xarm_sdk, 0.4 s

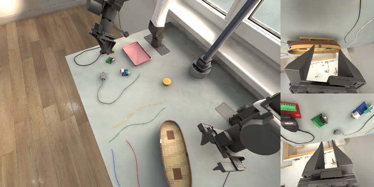R 380 -322 76, 60 26 -75, -29 95 10, 29. L 309 306 96, 59 -4 -81, 38 89 23, 75. Camera 526 207 558, -29 -41 -87, -84 55 2
right.set_servo_cartesian([379.6, -322.4, 75.9, 172.5, 40.6, -167.9])
right.set_gripper_position(324)
left.set_servo_cartesian([309.0, 305.7, 96.3, 163.9, 33.1, 147.9])
left.set_gripper_position(850)

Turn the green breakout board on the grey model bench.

right.set_servo_cartesian([384.2, -331.7, 55.5, 177.3, 39.2, -152.0])
